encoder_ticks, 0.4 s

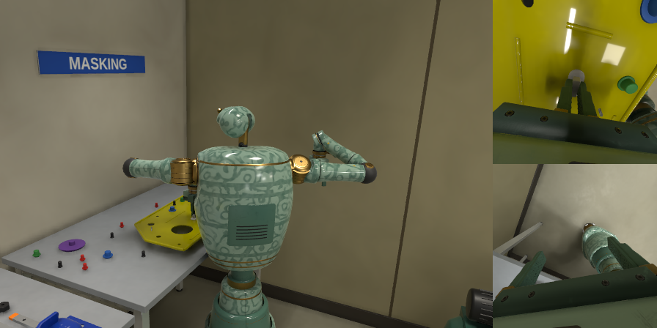R joints 134 100 -105 131 -137 144 -123, 283 -429 241, -1 0 -100, -98 -18 1, 110. L joints 87 48 -100 131 -135 97 19, 340 176 63, -1 0 -100, -58 -81 1, 11. Torso joints 337. Base. Camera -1403 291 794, 95 -20 -26, -20 -98 3
3575,3183,852,3540,492,3688,645,110,3042,2599,905,3540,507,3155,2266,11,337,0,0,2048

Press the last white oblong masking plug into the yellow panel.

3575,3183,854,3540,491,3690,644,110,3045,2603,909,3545,508,3155,2267,34,337,0,0,2048
